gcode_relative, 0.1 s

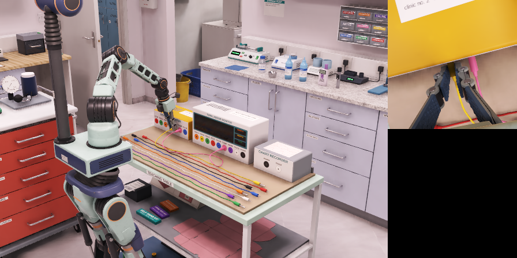R 643 275 73, 30 1 -95, 0 -100 -1, 13. Base. Camera -983 -1633 1036, 64 68 -36, 73 -69 0

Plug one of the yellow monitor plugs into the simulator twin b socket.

G91 G1 X3.0 Y0.1 Z0.6 A0.0 B0.0 C0.0 S0.0
